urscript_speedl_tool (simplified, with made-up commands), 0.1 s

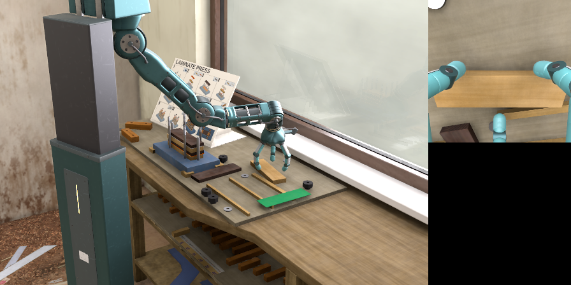R 216 874 1972, 0 100 0, -15 0 -99, 92, tips 0 -55 152, 47 27 153, -47 27 153. Base. Camera 926, 0 37 93, 100 0 0

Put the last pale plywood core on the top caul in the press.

speedl(in_tool([-0.008, 0.001, 0.058, 0.00, 0.00, 0.00]), a=5)
rq_move(95)
set_thumb([0.000, 0.000, 0.000])
set_index([0.000, 0.000, 0.000])
set_middle([0.000, 0.000, 0.000])
set_base([0.000, 0.000, 0.00])
